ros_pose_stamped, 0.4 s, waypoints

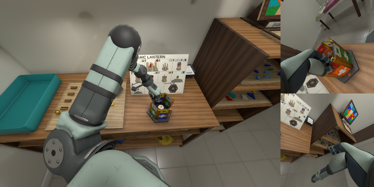R 404 -253 422, 1 0 -100, 100 0 1, 81, tips 13 -10 103, 18 89 104, 3 90 105, -11 90 102. L 473 174 138, 1 0 -100, -11 99 0, 1, tips 12 -33 104, 19 -46 105, 6 -46 105, -9 -36 46. Base. Head 33 53. Camera 116 40 683, 51 33 -80, 55 -84 0
right_pose: {position: {x: 0.4036, y: -0.2525, z: 0.4219}, orientation: {x: 0.707, y: 0.707, z: 0.002, w: 0.003}}
right_gripper: {position: 0.0806}
right_thumb: {thumb_x: 0.0125, thumb_y: -0.0103, thumb_z: 0.1033}
right_index: {index_x: 0.0178, index_y: 0.0890, index_z: 0.1043}
right_middle: {middle_x: 0.0033, middle_y: 0.0896, middle_z: 0.1053}
right_ring: {ring_x: -0.0106, ring_y: 0.0899, ring_z: 0.1022}
left_pose: {position: {x: 0.4725, y: 0.1737, z: 0.1384}, orientation: {x: -0.055, y: 0.998, z: -0.001, w: 0.005}}
left_gripper: {position: 0.0007}
left_thumb: {thumb_x: 0.0122, thumb_y: -0.0325, thumb_z: 0.1041}
left_index: {index_x: 0.0195, index_y: -0.0459, index_z: 0.1052}
left_middle: {middle_x: 0.0057, middle_y: -0.0457, middle_z: 0.1050}
left_ring: {ring_x: -0.0091, ring_y: -0.0361, ring_z: 0.0464}
base: {forward: 0.0000, left: 0.0000, turn_left: 0.000}
head: {pan: 0.578, tilt: 0.920}

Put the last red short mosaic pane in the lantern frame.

right_pose: {position: {x: 0.4040, y: -0.2524, z: 0.4218}, orientation: {x: 0.707, y: 0.707, z: 0.002, w: 0.003}}
left_pose: {position: {x: 0.4731, y: 0.1741, z: 0.1368}, orientation: {x: -0.055, y: 0.998, z: -0.001, w: 0.005}}
left_gripper: {position: 0.0038}
left_thumb: {thumb_x: 0.0122, thumb_y: -0.0304, thumb_z: 0.1042}
left_index: {index_x: 0.0193, index_y: -0.0475, index_z: 0.1054}
left_middle: {middle_x: 0.0058, middle_y: -0.0475, middle_z: 0.1051}
left_ring: {ring_x: -0.0091, ring_y: -0.0361, ring_z: 0.0463}
